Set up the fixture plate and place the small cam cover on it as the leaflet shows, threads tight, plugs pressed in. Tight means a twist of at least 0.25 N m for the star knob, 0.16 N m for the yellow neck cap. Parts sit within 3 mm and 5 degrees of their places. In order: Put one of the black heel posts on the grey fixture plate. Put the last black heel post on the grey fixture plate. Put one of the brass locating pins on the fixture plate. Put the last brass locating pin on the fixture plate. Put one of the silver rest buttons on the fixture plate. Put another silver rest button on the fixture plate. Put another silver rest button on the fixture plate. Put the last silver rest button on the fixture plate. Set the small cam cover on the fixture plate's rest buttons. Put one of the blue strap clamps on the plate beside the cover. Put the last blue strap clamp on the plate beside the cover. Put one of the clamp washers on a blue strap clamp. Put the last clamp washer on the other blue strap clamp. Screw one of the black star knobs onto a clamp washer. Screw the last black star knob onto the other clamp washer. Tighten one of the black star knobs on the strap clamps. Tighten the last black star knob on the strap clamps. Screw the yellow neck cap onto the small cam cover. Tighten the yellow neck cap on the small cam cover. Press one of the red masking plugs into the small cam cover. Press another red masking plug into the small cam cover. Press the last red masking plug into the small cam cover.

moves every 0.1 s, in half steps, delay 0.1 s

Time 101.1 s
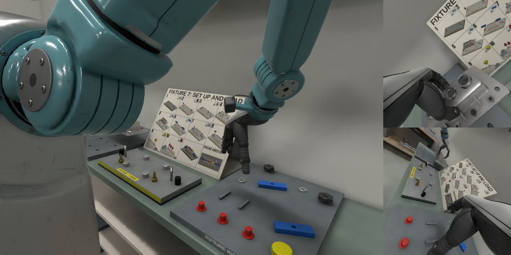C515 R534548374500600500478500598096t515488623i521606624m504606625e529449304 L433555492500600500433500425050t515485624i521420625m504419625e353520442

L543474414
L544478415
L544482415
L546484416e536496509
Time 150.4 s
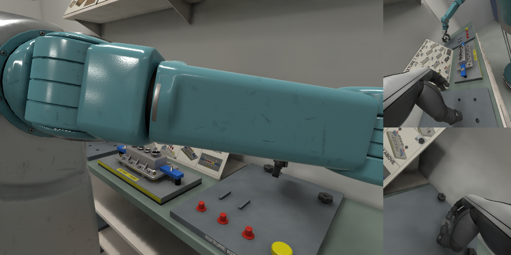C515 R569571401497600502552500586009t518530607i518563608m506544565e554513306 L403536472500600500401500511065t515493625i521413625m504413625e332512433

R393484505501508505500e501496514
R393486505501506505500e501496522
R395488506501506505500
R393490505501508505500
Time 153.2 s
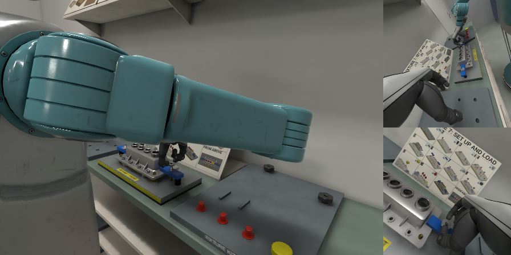C515 R493570406489599511567500574009t518529607i518562608m506544565e544524343 L403536473500600500401500511065t515493625i521413625m504413625e332512433

R498508499
R500508500
R500510500
R500510500
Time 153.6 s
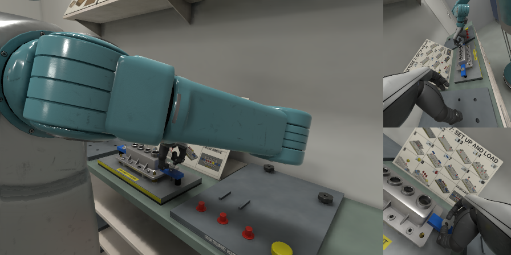C515 R493572406489599511567500574009t518529607i518562608m506544565e544525343 L403536473500600500401500511065t515493625i521413625m504413625e332512433

R500508500
R500506500
hold
hold
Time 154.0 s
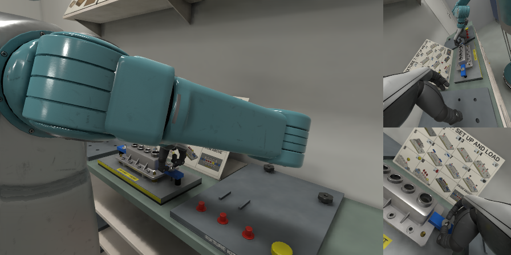C515 R493573406488599511567500574009t518529607i518562608m506544565e544526343 L403536473500600500401500511065t515493625i521413625m504413625e332512433

hold
Rt499501500i500497501
Rt500497507i498506511m500500501
Rt499482516i496524518m500499504
Rt494467516i497537514m500499507
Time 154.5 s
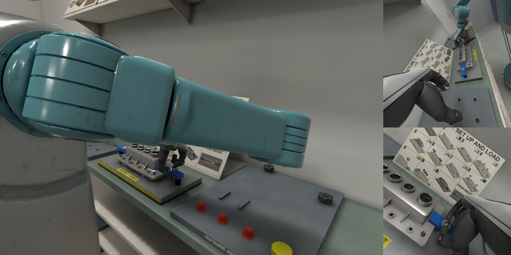C515 R493573406489599511567500574010t517529609i517562612m506544565e544526343 L403536472500600500401500511065t515493625i521413625m504413625e332512433

Rt498466508i497540508m500499508
Rt501480501i502518499
Rt502490498i502509498
Ri501504499m500501501
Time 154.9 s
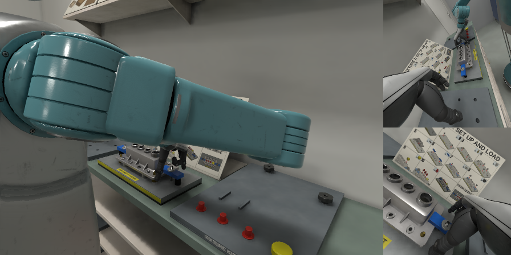C515 R493573406489599510567500574065t515492624i514601625m506543573e544526343 L403536473500600500401500511065t515493625i521413625m504413625e332512433

hold
hold
R500488500t500506501i500494501
R502476497t500511501i500488501
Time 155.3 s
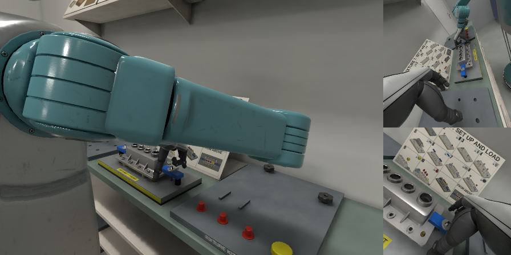C515 R493573406488599511567500574071t516488623i515605624m506544574e544526343 L403536473500600500401500511065t515493625i521413625m504413625e332512433

R515468490498500499500t500512501i500488501
R532468484497502498500t500512500i500488500
R562478497497502498500t499511500i499487500
R589488514496502495500t499511500i499488500e528468447
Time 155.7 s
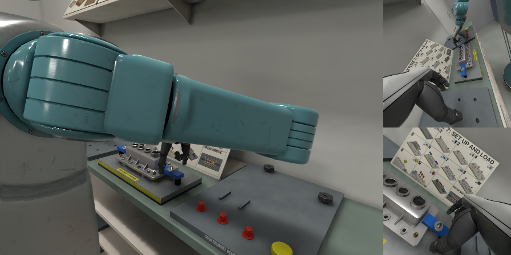C515 R497567404489599510568500574050t516502625i515590625m506544574e546522340 L403536473500600500401500511065t515493625i521413625m504413625e332512433

R603494525496504495500t500511500i500495500
R605498530498504496500t500503500i500495500
R603502534498502496500t500502500
R601502533498502496500t500502500
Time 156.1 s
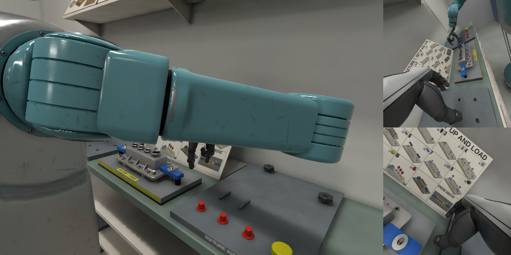C515 R520566409493599507569500572032t515514625i515578625m506544574e551516328 L403536473500600500401500511065t515493625i521413625m504413625e332512433

R601504533496502495500t500499500
R602506536496504495500t500504499i501495499m500500498e502492497
R601508537498504496500t500502500i501500500m500499500e499488509
R599508536499502495500i500501500m500500501
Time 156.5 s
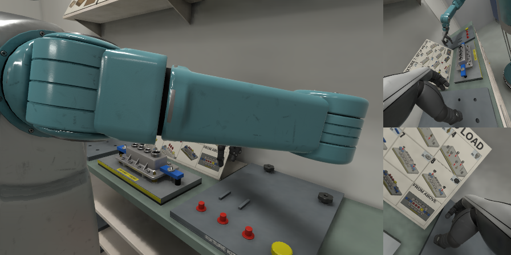C515 R540567415495600503570501571030t515515624i515575625m506544574e552515327 L403536472500600500401500511065t515493625i521413625m504413625e332512433

R599510536499502495500m500500501
R598512538498504496500
R590516536498504496500
R581518533499502495500
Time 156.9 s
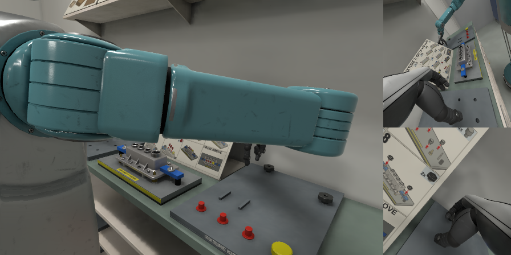C515 R564569424498600501572501569028t515516625i515576625m506544575e550515334 L403536472500600500401500511065t515493625i521413625m504413625e332512433

R559518522
R534516513499500497500
R515510506
hold
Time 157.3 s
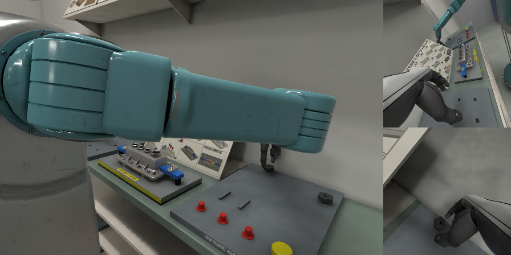C515 R575572427499600500573501569028t515516625i515576625m506544575e548516338 L403536473500600500401500511065t515493625i521413625m504413625e332512433

hold
hold
hold
R497496498500488500500
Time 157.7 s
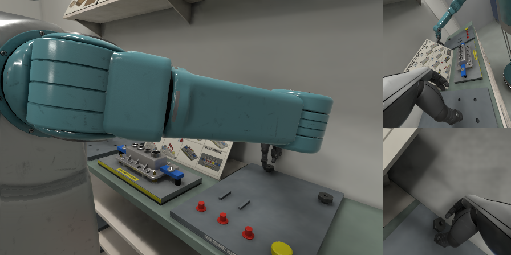C515 R576573428500600500573500569028t515516625i515576625m506544575e548517339 L403536472500600500401500511065t515493625i521413625m504413625e332512433

R492490493500474500500
R486488488500458500500
R482492483500446500500
R483498486500440500500e510494471
